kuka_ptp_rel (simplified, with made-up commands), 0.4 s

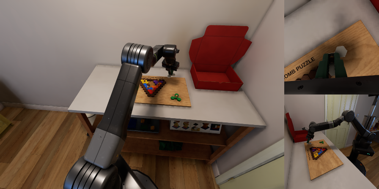R joints 63 65 36 -6 56 14, 348 -752 92, 10 -37 -92, -97 -26 0, 10. Torso joints 432. Camera -108 -58 656, 53 -47 -71, -66 -75 0

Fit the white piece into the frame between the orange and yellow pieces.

PTP_REL {A1 -4.71, A2 -1.73, A3 5.24, A4 -9.65, A5 0.84, A6 26.20}
GRIP(0.1)
